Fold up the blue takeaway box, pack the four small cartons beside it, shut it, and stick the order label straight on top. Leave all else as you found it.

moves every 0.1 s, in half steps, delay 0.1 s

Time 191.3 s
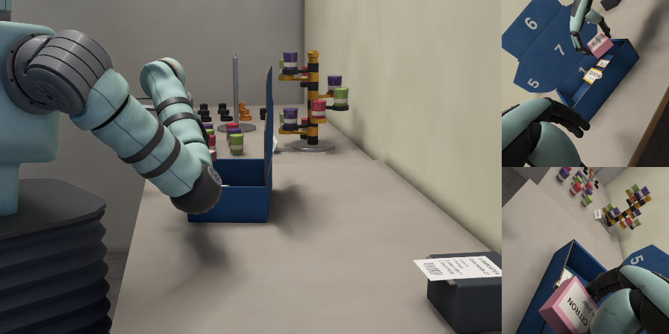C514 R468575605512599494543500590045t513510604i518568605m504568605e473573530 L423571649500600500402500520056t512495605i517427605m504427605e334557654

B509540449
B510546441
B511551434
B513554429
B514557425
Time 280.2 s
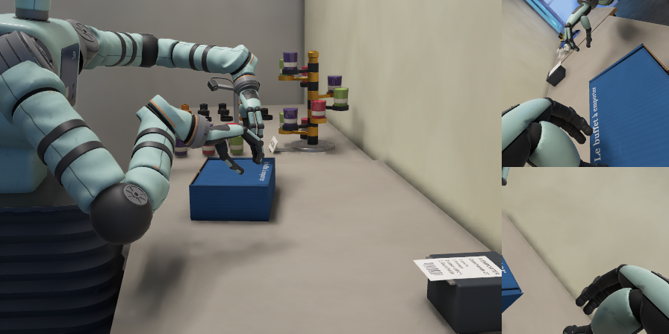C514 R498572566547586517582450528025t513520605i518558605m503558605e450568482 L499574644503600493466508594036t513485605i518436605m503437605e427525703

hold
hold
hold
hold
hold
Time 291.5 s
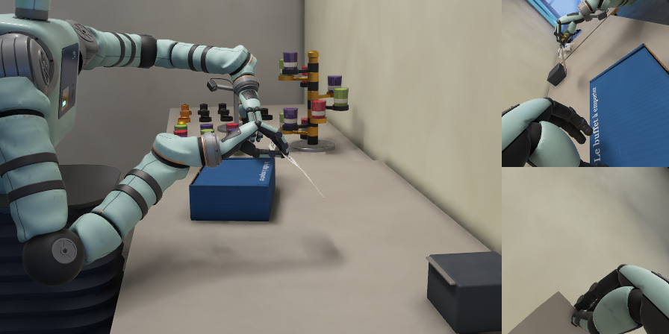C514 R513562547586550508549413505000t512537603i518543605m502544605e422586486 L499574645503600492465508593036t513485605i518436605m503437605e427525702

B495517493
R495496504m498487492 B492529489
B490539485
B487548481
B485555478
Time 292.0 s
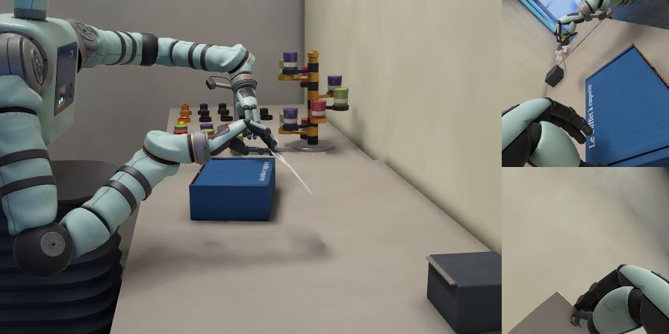C514 R508562553587550505550413503000t513537603i518543605m504544605e415587496 L497573651503600493468508595036t513485605i518436605m503437605e426525711

Rm501488493 B484559476
B484561475
B484561476
B485558477
B486552479
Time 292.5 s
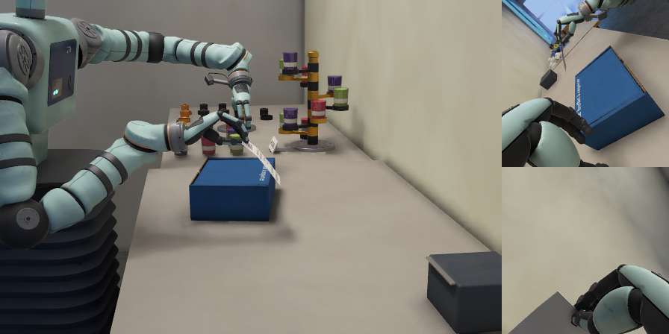C514 R493562577587550496550413499000t512537603i518543605m503544605e398586524 L492574675502600492478508597036t513485605i518436605m503437605e428525738

B488545482
B490536486
B493525490
B496513494
hold
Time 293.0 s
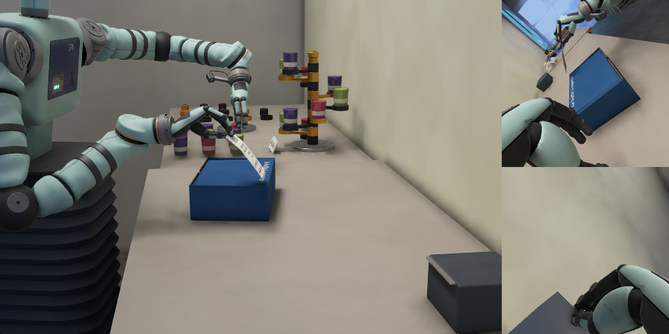C514 R487562591586550491549413496000t512537603i518543605m503544605e387586545 L491574689502600491483509598036t513485605i518436605m503437605e431525757

hold
hold
hold
hold
hold
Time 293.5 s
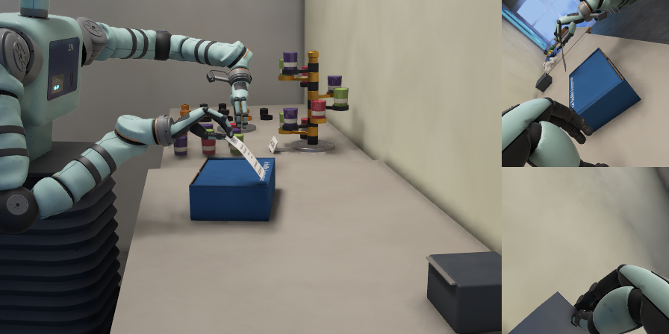C514 R487562589586550491550413495000t512537603i518543605m503544605e386586546 L491574688501600492484508598036t513485605i518436605m503437605e431525758

hold
Rt506527484i498477486
hold
hold
R496498517 L499498483500502500500
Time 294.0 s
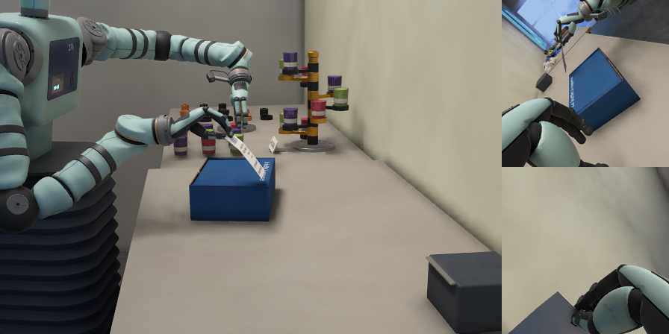C514 R486562590586550491550413496000t512537603i517543605m503544605e386586546 L491574688501600492483508598036t513485605i518436605m503437605e431525758

R492500538 L499498462497506500500
R489504564 L499500433494512500500
R485504585e516520565 L499500412494516500500
R483504595500498500500e517516570 L499500402494518500500
R483506592e514512569 L499500399494518500500
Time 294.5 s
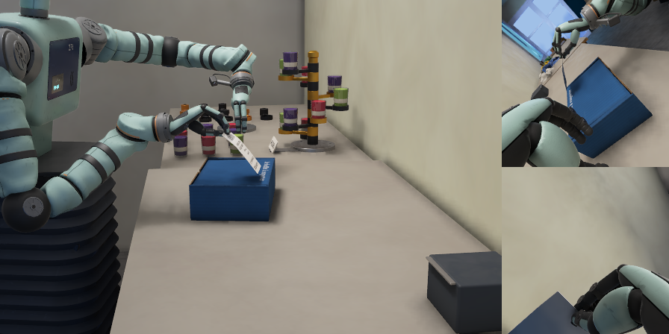C514 R484563606586550491549413496000t512537603i517543605m503544605e388590557 L492574672500599488493512599036t513485605i518436605m503437605e438529751

R486504574e511508556 L499500399493516498500
R490500550 L497500403493516498500
R494498524503498500500 L497500424494512500500
L499498449497508500500
L499498474499504498500
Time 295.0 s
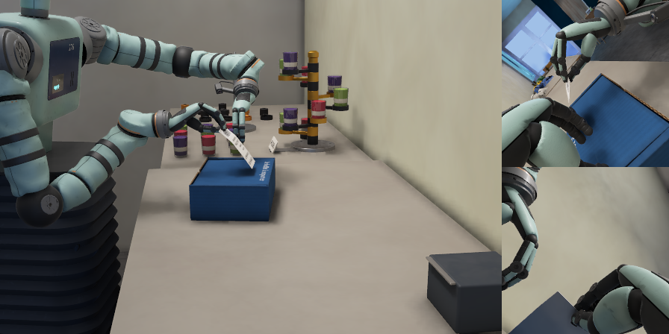C514 R482564621586550492550413495000t512537603i517543605m503544605e390592571 L492575648498599483507517598036t513485605i518436605m503437605e450536735

hold
R497498500
hold
L497496500
R499504498 L497498497
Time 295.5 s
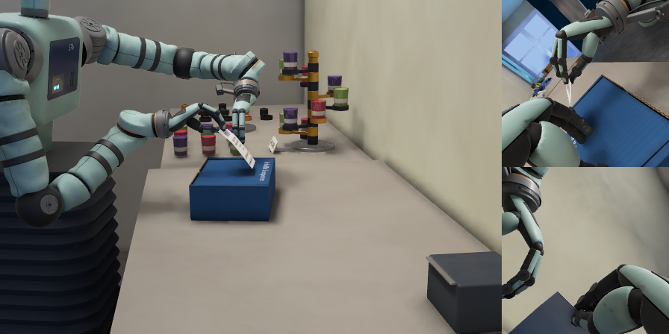C514 R482564621586550493550413495000t512537603i517543605m503544605e390592571 L492575646499599483509517598036t513485605i518436605m503437605e451536732

R497512500 L498500494
R497522503 L498500491504500499500
R495530504 L498502491507500499500
R491532502 L498504491506500500500
R488532502 L498504488504500499500
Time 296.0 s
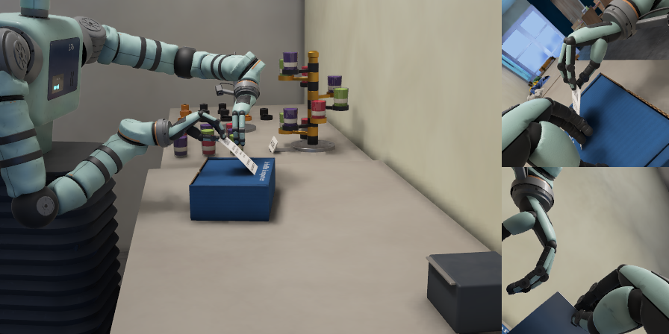C514 R481570622586550493550413495000t512537603i517543605m503544605e388593570 L492576645499599486509514599036t513485605i518436605m503437605e452536731

R486532502 L498504488506500498500
R484534500e488500489 L498504488507500499500
R484534500 L497504490506500500500
R487532500 L498502491504500499500
R490522501 L499502493504500499500
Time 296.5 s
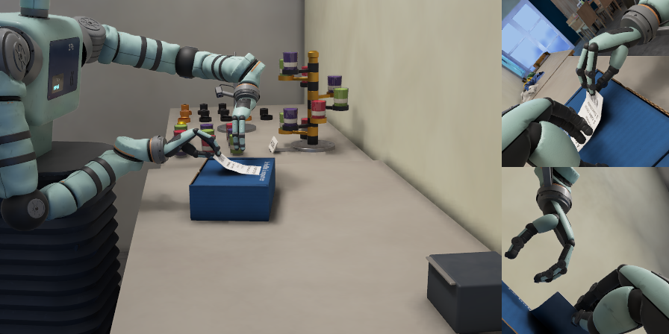C514 R478579622586550493550413495000t512537603i517543605m503544605e383593568 L492578642499600491509509599036t513485605i518436605m503437605e454535728

R493514501 L498500494
R494506500 L497498497
hold
hold
L497498490502500499500
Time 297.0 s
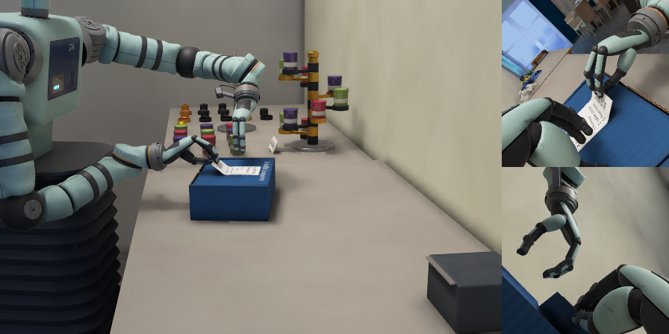C514 R477584622586550493550413495000t512537603i517543605m503544605e382593568 L492579641499600493509507599036t513485605i518436605m503437605e455535726

Rt506527485 L495500475503500500500
R499498498500498500500 L494502458506500500500
L493504445506500498500
R497496497 L493506438506500498500
L491506440507500499500
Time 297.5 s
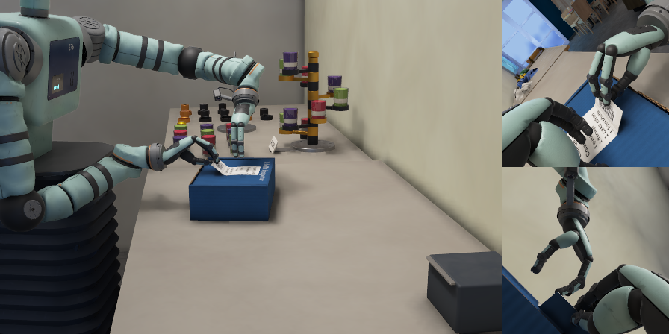C514 R477584622586550493550413496000t513537603i517543605m503544604e382593567 L492581632500600497509503600036t513485605i518436605m503437605e457535719

L493510451
L493512464502500499500
L494518477
L497518487
L496514493
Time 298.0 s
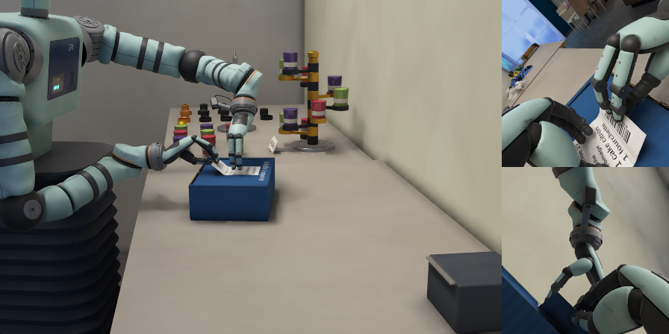C514 R477583622586550493550413496000t513537603i517543605m503544604e382593567 L490584622500600500509500600036t513485605i518436605m503437605e460536708

L497508497
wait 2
Rt503515494i499488494m501494497
Rt500499500i500499500m500499500
Ri500501500m500501500 Lm500498500
Rt500499500i501502500m500502500
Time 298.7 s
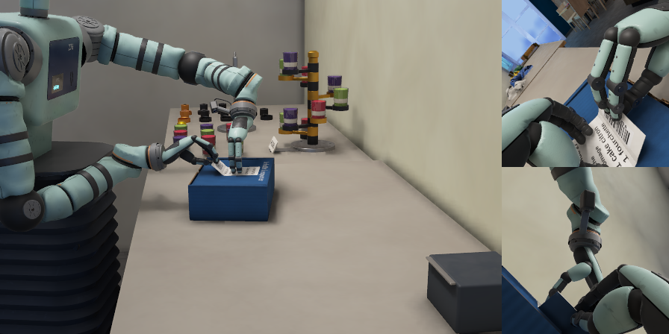C514 R477583622586550493550413496000t512536604i516543605m503544605e382593567 L490586621500600500509500600036t513485605i518436605m503437605e460537707

Rt500499500i501502500m500503500 Lt500499500
Rt500498500i500503500m500503500
Rt500492500i501507500m500506500 L497502500500500500500m500499501
Rt500490500
Rt500490500m500504500
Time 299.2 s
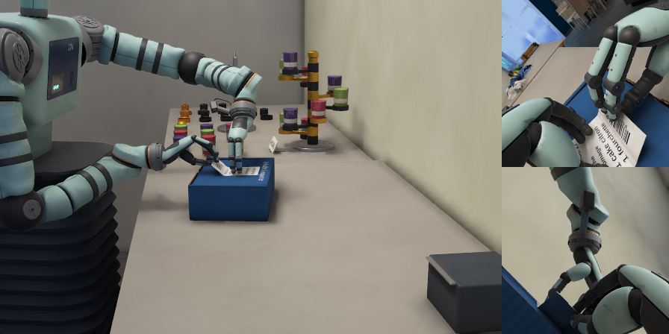C514 R477583622586550493550413496001t512534604i517546605m503547605e382593567 L490586621500600500509500600037t513485604i518436605m503436605e460537707

Rt500492500m500502500
Lt500498500m501498501
hold
R497496500t501499501
R497494500
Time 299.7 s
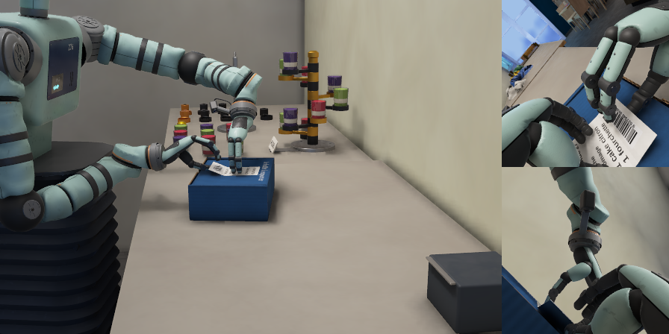C514 R477583622586550493550413496018t512522604i518552605m503552605e382593567 L490586620500600500509500600037t513486605i518436605m504437605e460537707

R499492498t501501501
R500492500t501503500 Lt499498500
R498492501t500503500 Lm500498501
Rt500503500
R497494500t500504500
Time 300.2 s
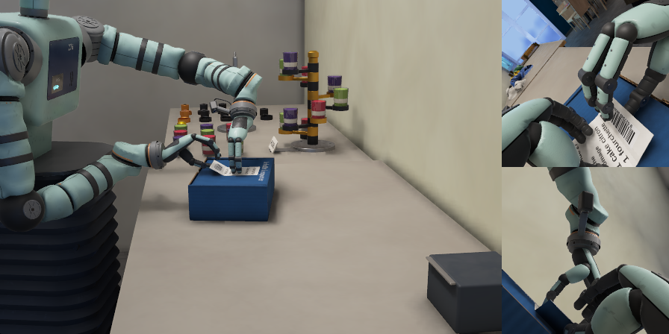C514 R477582622586550493550413496017t513523605i518552605m503552605e382593567 L490586620500600500509500600037t513486605i518436605m504436605e460537707

hold
Lt499497499
Rt501503499
hold
Lt500499500m499498501
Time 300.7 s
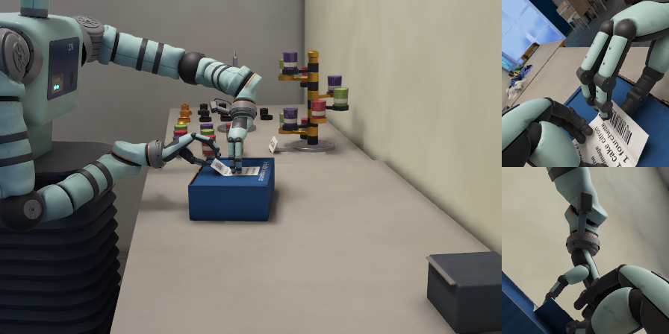C514 R477582622586550493550413496014t513526605i518552605m503552605e382593567 L490586620500600500509500600035t512484604i518436605m504437605e460537707

hold
R493498501 L498502501t500501500
R487498500t500501500
R480498501t499499500 Lt501502501m500497502
R476496502
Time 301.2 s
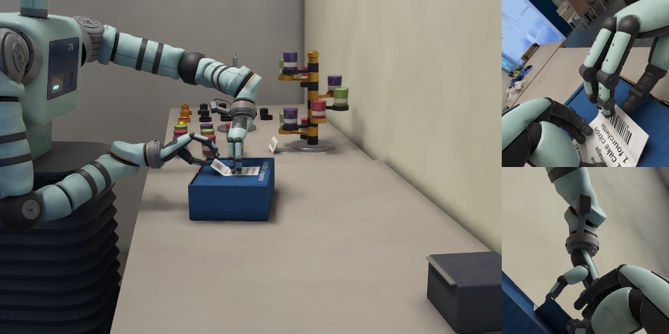C514 R476582622586550493550413496012t513527604i518552605m503552605e381593567 L490586620500600499509501600034t512483604i518436605m503437605e460538707

R480494501 Lt501502501
R490490501500500503500
R512488498500500513500 Lt501502500
R529492497502502522500e525500518 Lt501502500
R531500497502502524500e528500521 L498502501t501502500m500496501
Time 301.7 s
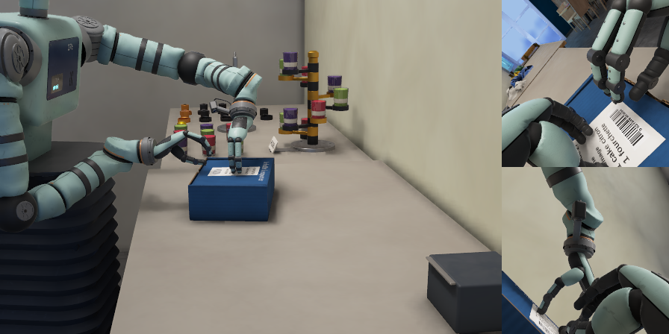C514 R472581622585552493552415496013t512526604i518552605m503552605e379594568 L490586620500600499509501600035t512484605i518436605m503437606e460538707

R527508498502500524500
R516514497501500517500 L500500500
R506516498 L503500500
R502514499 L512500498
R500508500 L522500498t499500500m499497501
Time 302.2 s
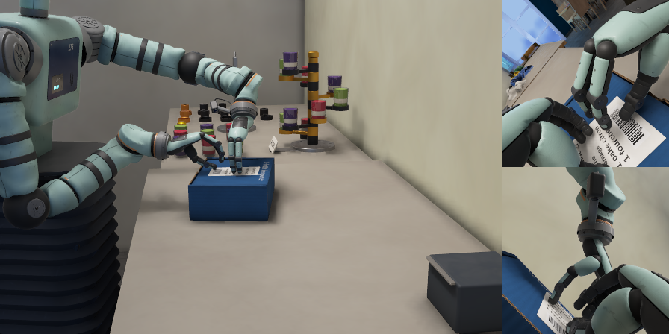C514 R479584621574567493567426494013t512526604i518552605m503552605e383594572 L491586620500600499509501600037t513486605i518436605m504436605e460538707

L529500497
Rt500497501 L530502498
L526502499m499499500
Rt501496501 L518502500t500499500
Rt501495501
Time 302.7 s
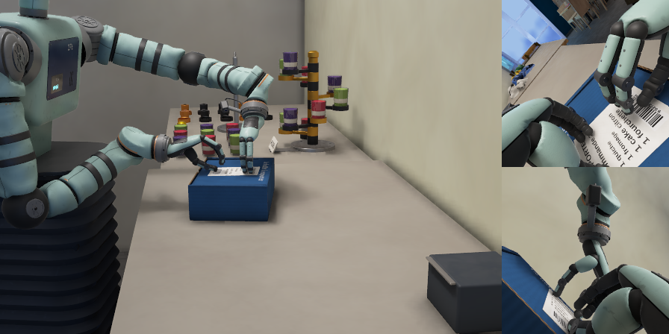C514 R479585622574567493567426494011t512529604i518552605m503552605e383594572 L497586620500600499509501600038t513486605i518436605m503435606e460537702

Lm500500501
Rt501494502 L501502502
hold
Rt501490502i500504500m500504500 Lt499503500i500497501m500497501
R500502500t501482501i500509500m500509500 Lt499508499i500493500m500492500
Rt501474500i500514500m500515500 L501500502t499509499m500491500
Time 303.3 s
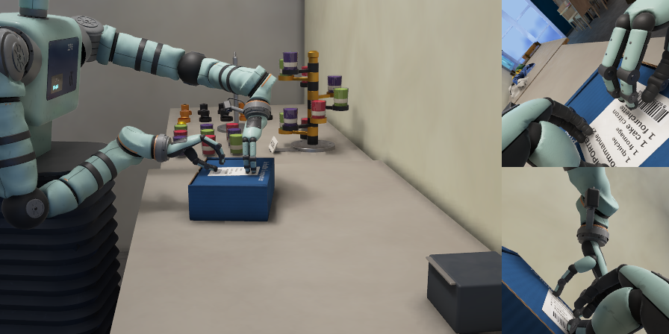C514 R479585621574567493567426494013t513528604i518554605m503554605e383594572 L498586619500600499509501600038t513486605i518435605m503435605e460537701

R500504500t501467499i500515500m500515500 L501490502t499509499m500490500
Rt501464498 L498474504t500504500m500492500e505480506
R497496500t501462498 L494456515500496500500t500500501m500499500
R494486500t501461497 L490448535498492501500t501498501m500503500
R492466494499498498500t499463495 L486452561497486500500m500504500
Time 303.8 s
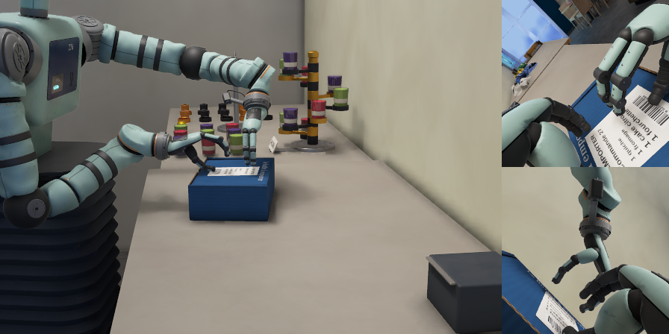C514 R479584621574567494567426494038t514519604i518570605m503570605e383594573 L499581621500600500508500600055t512494604i518429605m503425605e461534704

R489448481499496498500t501468494e510496478 L483460582496478498500
R486446455500490497500t500481495e511490439 L481466592494476500500t500499500
R482450429499486496500t501508502e500482406 L478470595496476501500
R479456413500482494500t500519505e487472385 L476472593496476501500
R478460406500480494500t500520504e477458376 L478470595496476501500
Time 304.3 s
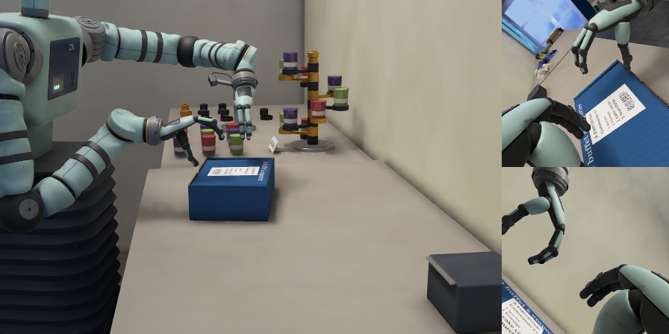C514 R476572612575566499566425499073t515485600i518570605m503570605e384592561 L494571642502600496489504599051t513492605i518429605m503429605e455528729

R478462406500482494500t500515502e470444374 L479472593496476501500
R481464415500484494500t498508500e466434382 L480474588496478501500
R486472436500486494500 L484480568497484503500
R491482458499492496500 L490486545498488501500
R495492478499496498500 L495492522
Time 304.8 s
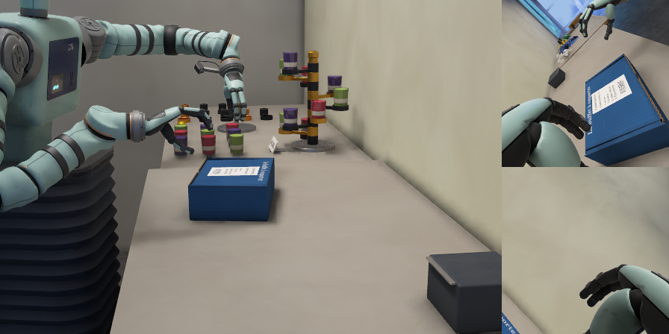C514 R471562589577562513561421510051t513507604i518570605m503570605e376577529 L489564666503600492468509594051t513492605i518429605m503429605e440521751

R496496493
R499498498 L498498501
hold
hold
hold
hold
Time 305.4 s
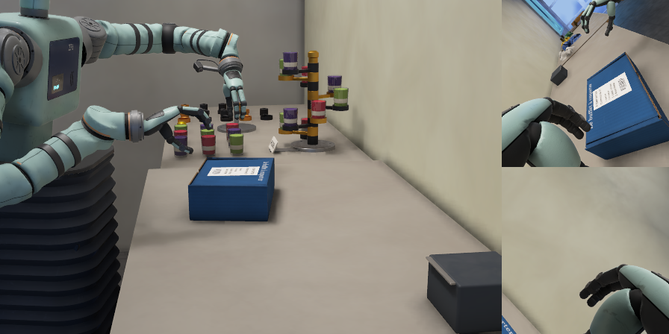C514 R471562587577562514561421511050t513508604i518570605m503570605e374574526 L489564668503600492466509594051t513492605i518429605m503429605e438519753

R497498503
hold
hold
hold
hold
hold
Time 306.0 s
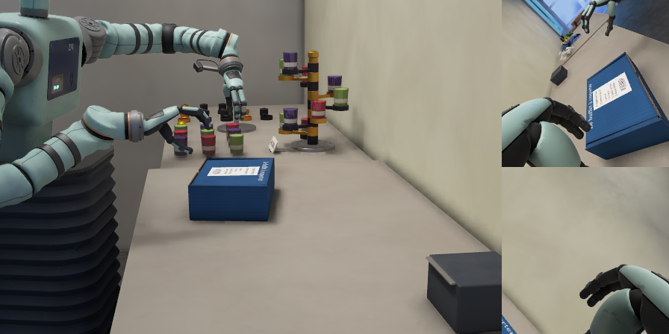C514 R471562587578562513561421511050t513508604i518570605m503570605e374574526 L489564668503600492466509594051t513492605i518429605m503429605e438519753

hold
hold
hold
hold
hold
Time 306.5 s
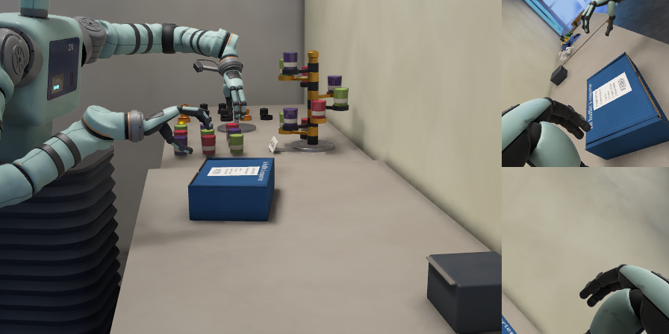C514 R471562587578562513561421511050t513508604i518570605m503570605e374574526 L489564668503600492466509594051t513492605i518429605m503429605e438519753

done
